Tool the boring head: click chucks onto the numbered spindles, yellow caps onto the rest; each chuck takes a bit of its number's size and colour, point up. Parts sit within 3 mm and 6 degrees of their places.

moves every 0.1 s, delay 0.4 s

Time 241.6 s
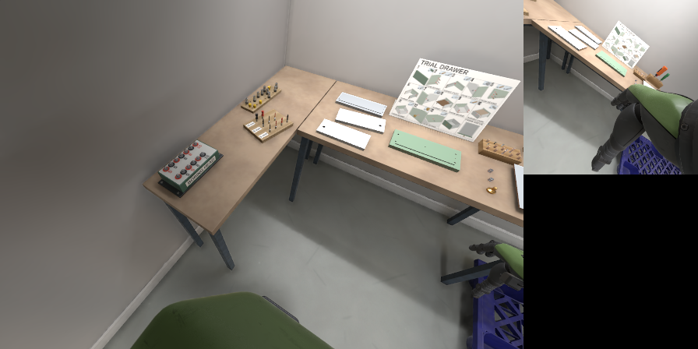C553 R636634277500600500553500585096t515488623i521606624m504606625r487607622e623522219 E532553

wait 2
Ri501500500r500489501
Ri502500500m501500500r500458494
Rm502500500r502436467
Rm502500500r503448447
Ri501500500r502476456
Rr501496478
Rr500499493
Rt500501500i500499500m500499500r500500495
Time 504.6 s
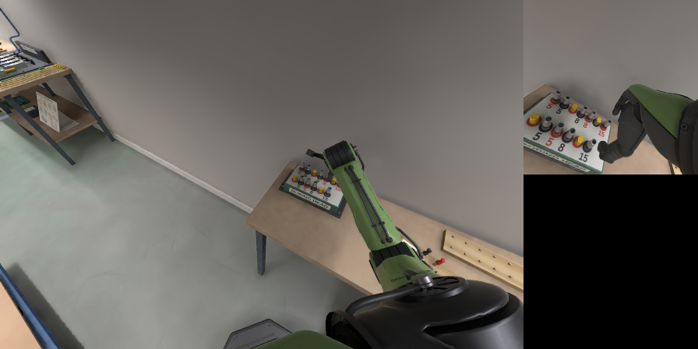C549 R570640374505600507558492581025t516515611i517566608m506543574r491540566e579618284 E483549

Rt501509500 B496500488
Rt500501499i500496498m500500499 B492500474
R502499498500501500500t500499500i499500500m501500500 B488500460
Rt500501500 B485501448
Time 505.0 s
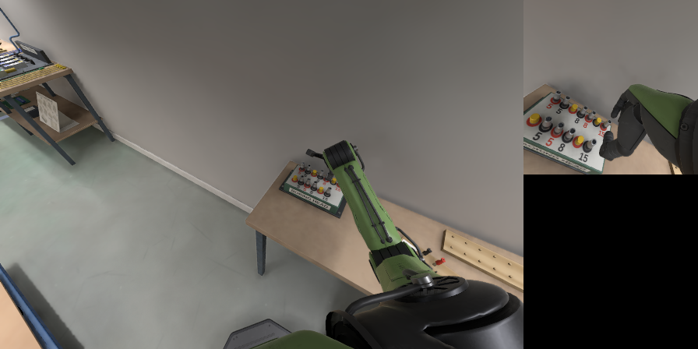C549 R570640374505600507558492581012t517526607i518564608m506543574r491540566e579618285 E483549

Rm500500501 B482501439
R500500499t501503499i501496499m499500500 B479501432
R500500499t501508496i502491496m500500497r500500497 B477502427
Rt500501500i500501500m500501500r500500501 B477502423
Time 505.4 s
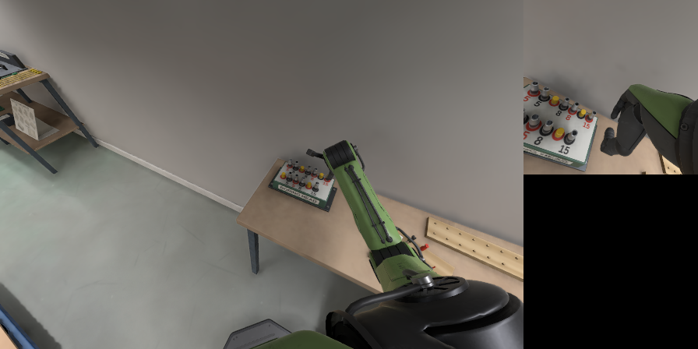C549 R571640374505600506559492581010t517528607i518563608m507543574r491540566e577618287 E483549

Rm500500501 B477502425
Rm500500502 B478502428
B479501433
B481501440
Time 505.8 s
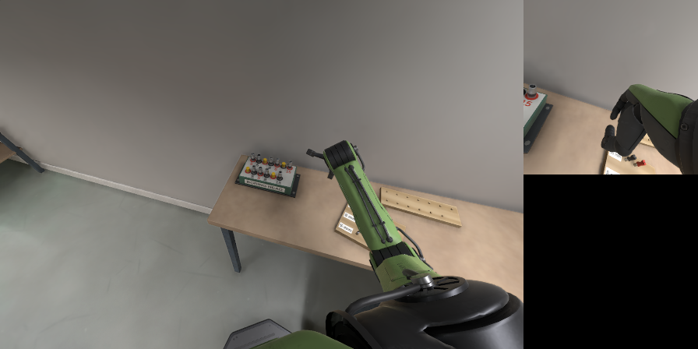C549 R571640374505600506559492581004t518533605i519560606m506544573r491540565e576618288 E483549

B484501450
R499500500 B488501460
B492501474
R498500502 B496500488
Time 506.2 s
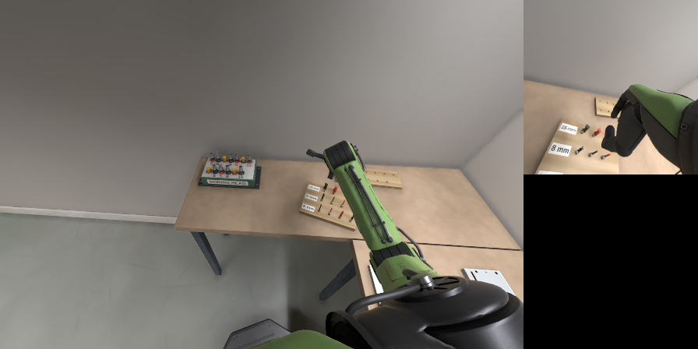C549 R571640374505600506559492581008t517531606i518564608m506543574r490540566e579618285 E483549

R498500502
hold
hold
hold
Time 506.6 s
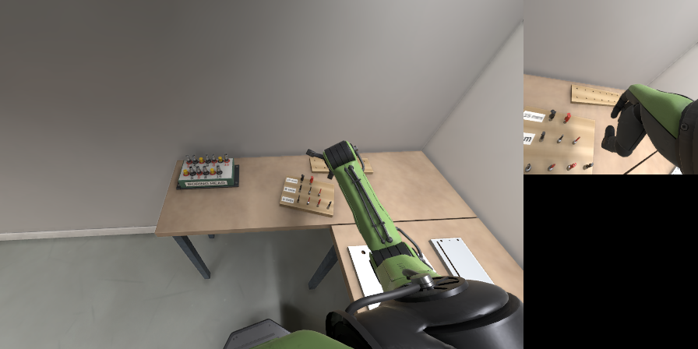C549 R570640374504600507558492581008t517531606i518564608m506543574r490540566e579618285 E483549

R502502494500501500500
R502504488500502500500
R504508479500504500500
R507511473500505500500
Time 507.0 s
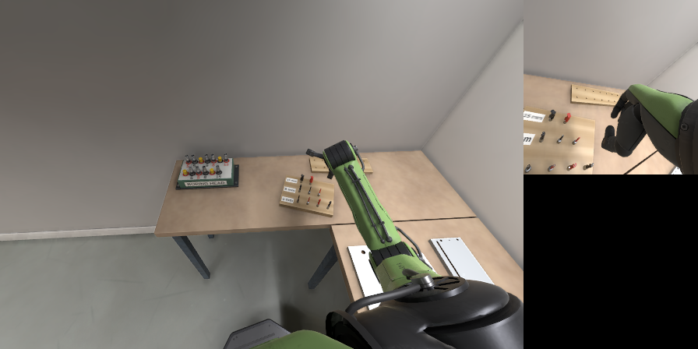C549 R570640374505600506559492581008t517531606i518564608m506543574r490540566e579618285 E483549

R506509476500504500500
R504506483500503500500
R502503492
hold
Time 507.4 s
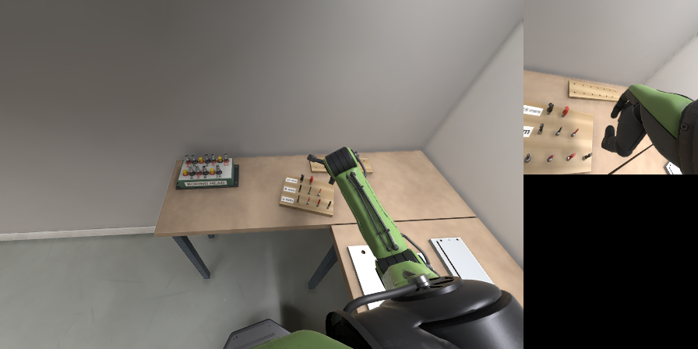C549 R572644366505600506563492578008t517531606i518564608m506543574r490540566e583619278 E483549

hold
hold
R500507500500499500500
R500515500500497500500
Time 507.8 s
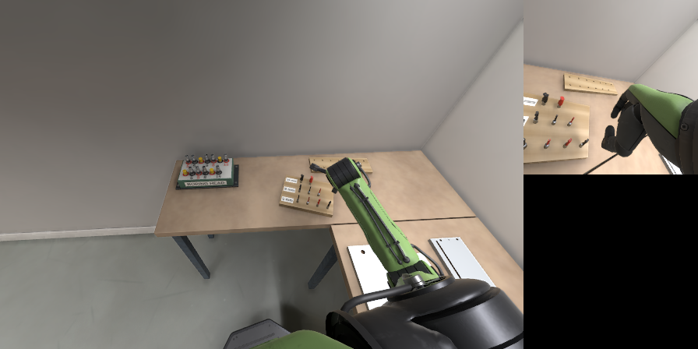C549 R574645361505600506565492576008t517531606i518564608m506543574r490540566e586619274 E483549

R500528501500493500500
R500538501500490500500
R500545501500489500500
R500545500500488500500
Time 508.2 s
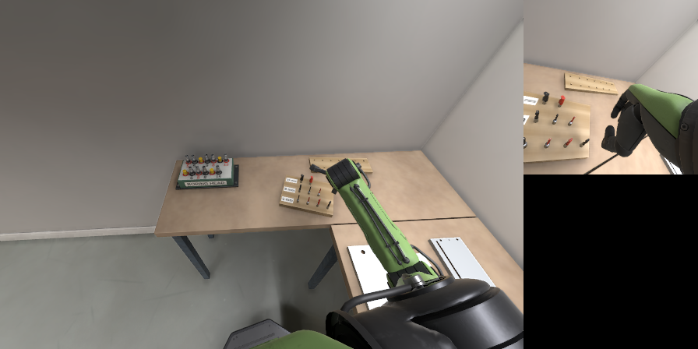C549 R573650362505600506562492578008t517531606i518564608m506543574r490540566e586620273 E483549

R499540500500490500500
R499532500501492500500
R500523500501494500500
R500515499500497500500
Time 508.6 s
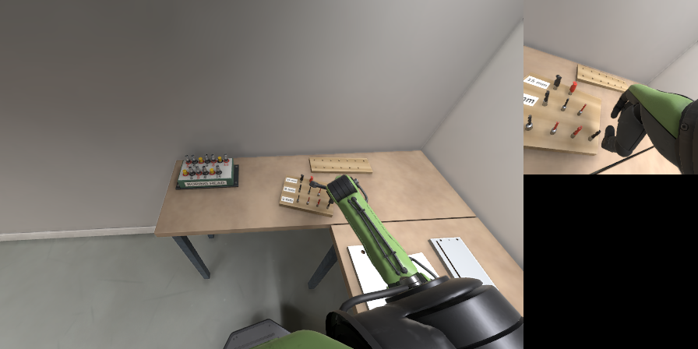C549 R574669362504600506548493587008t517531606i518564608m506543574r490540567e584623267 E483549

R500507500500499500500
hold
hold
hold
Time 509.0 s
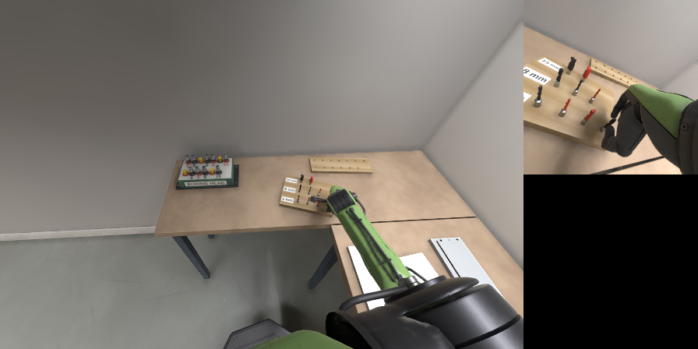C549 R573677362503600507542492590008t517531606i518564608m506543574r490540567e582625265 E483549

hold
Rt500504500i500496500
Rt500505500i500495500
hold
Ri500495500
Ri500495500
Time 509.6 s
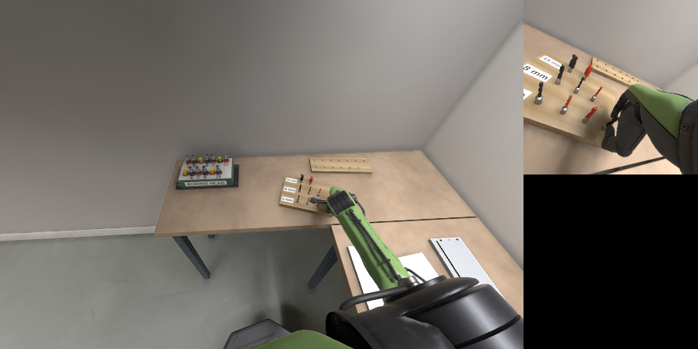C549 R574678362503600507542492591005t517532606i518562608m506543574r490540567e582625265 E483549

Rt500501500
Rt500502500i500495500
Rt500499499i500499499r500500499
Rt501501498i501497498m500500498r500500497
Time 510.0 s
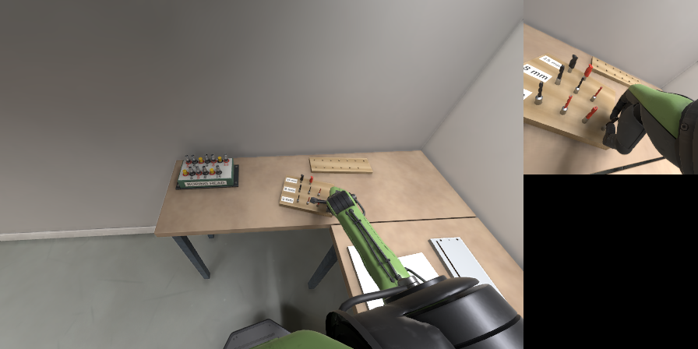C549 R574678362503600507542492591000t517536606i518556608m506543574r490540567e582625265 E483549

Rm500500497
R500499500t501504499i501497499m500500497r500500497
R499494500500501500500m500500497r500500497
R499485500500503500500m500500497
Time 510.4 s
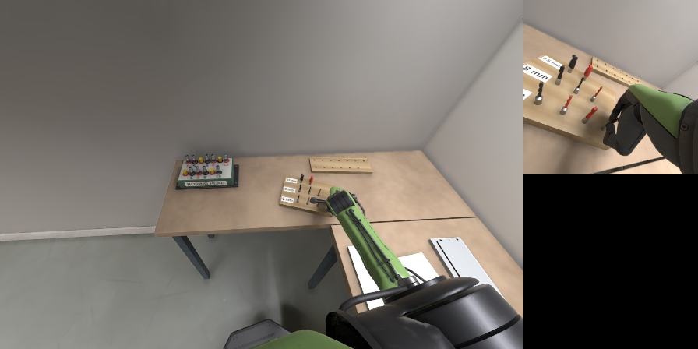C549 R574678362503600507542492591000t518535606i519555607m506543573r490540565e582625265 E483549

R500472500500507500500i500497499m500500497r500500497
R500460500500510500500i500496498m500500497
R500452500500512500500m500500497r499501498
R498449501500512500500
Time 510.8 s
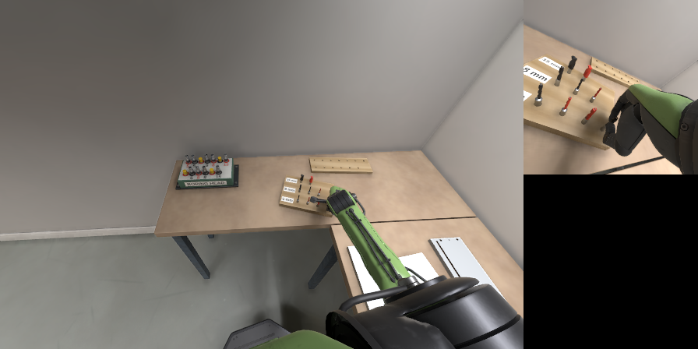C549 R573675362503600507543492590000t518536606i519555608m507543570r491540562e583624265 E483549

R493449507500508500500
R487453513m500501499r500501499
R479463522499495500500
R473475528499489500500
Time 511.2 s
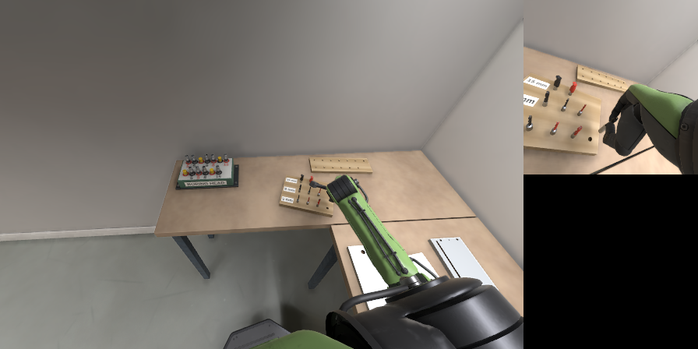C549 R573655362504600507558492581000t518536606i519554608m507543566r490541559e585621270 E483549

R476487526500488500500
R483495518500491500500
R491499508
hold
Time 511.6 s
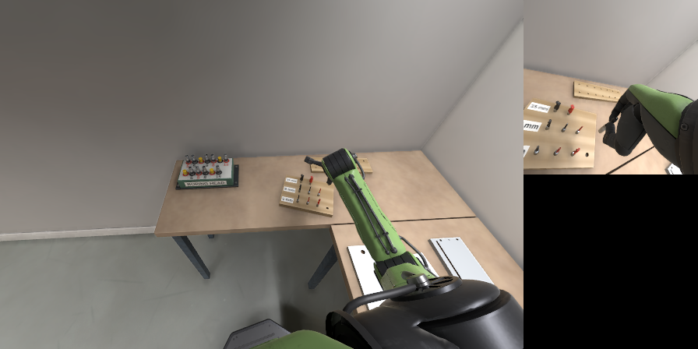C549 R564639372504600506552493585000t518536606i519554608m507544565r490542558e577620283 E483549

hold
R500500500
B501500501
B504500507
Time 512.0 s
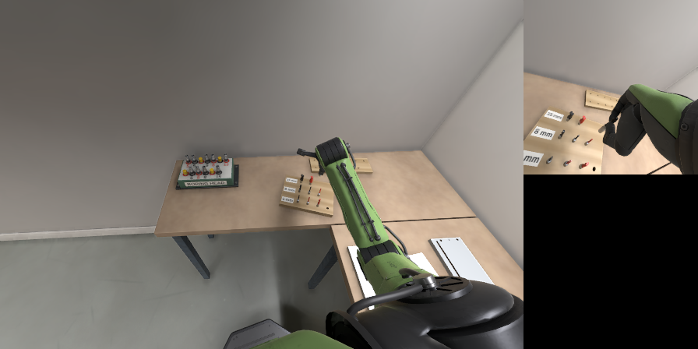C549 R560638375503600506547493588000t518536606i519554608m507544565r490542558e573620286 E483549

B511500520
R499501501500499500500 B520501535
R497501503 B528501549
B534502558
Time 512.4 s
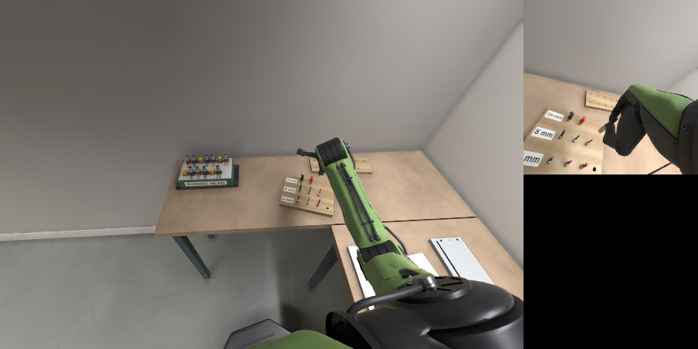C549 R560638376503600507547493588000t518536606i519554608m507544565r490542558e572620287 E483549

B539502566
R499500500 B543503572
B544503575
B543503574
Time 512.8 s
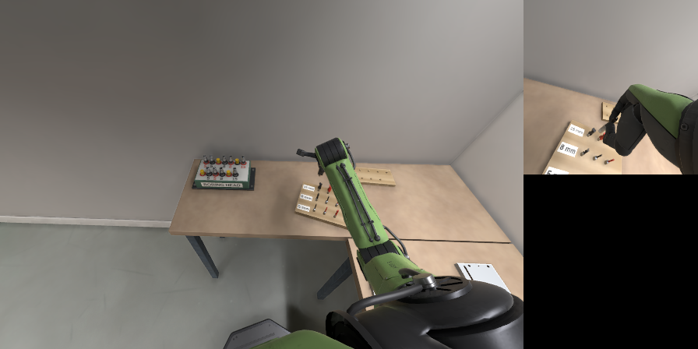C549 R560638376503600507546492588000t518536606i519554608m507544565r490542558e572620286 E483549

B541503569
B538502564
B533502555
B527501545
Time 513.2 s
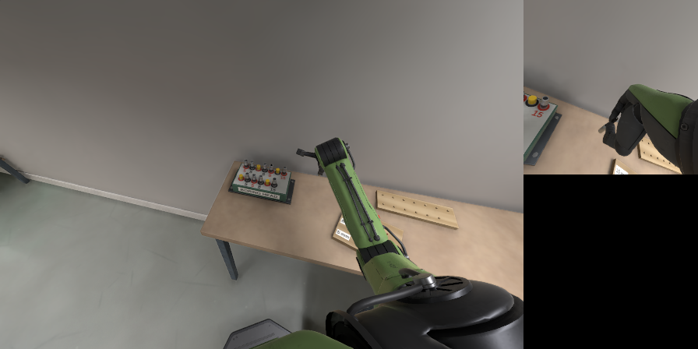C549 R560638375503600506546493588000t518536606i519554608m507544565r490542558e575620282 E483549

B519501532
R501499498 B510501518
hold
R502498497
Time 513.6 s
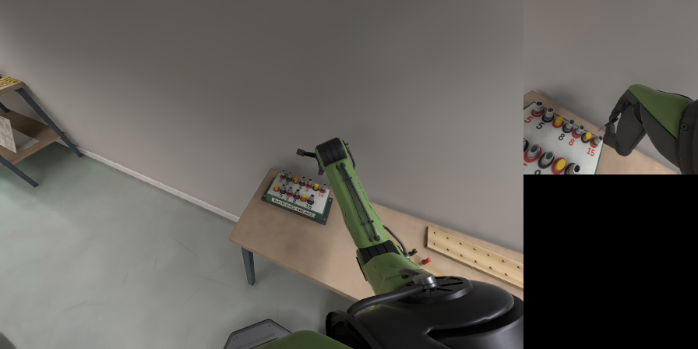C549 R560638375504600506546493588000t518536606i519554608m507544565r490542558e573620286 E483549

R501499498
hold
R499501501500500500500
hold
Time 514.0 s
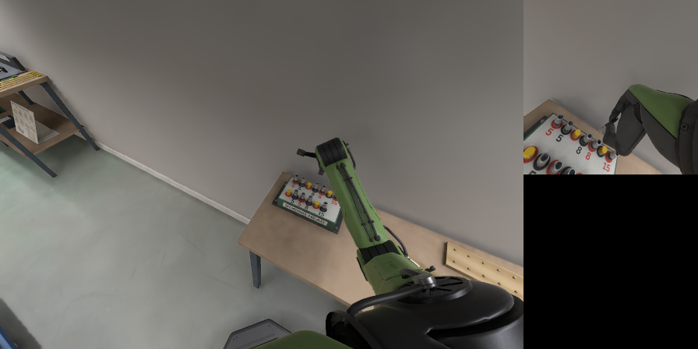C549 R560638376504600507546492588000t518536606i519554608m507544565r490542558e572620287 E483549

Rt499503498
hold
hold
hold
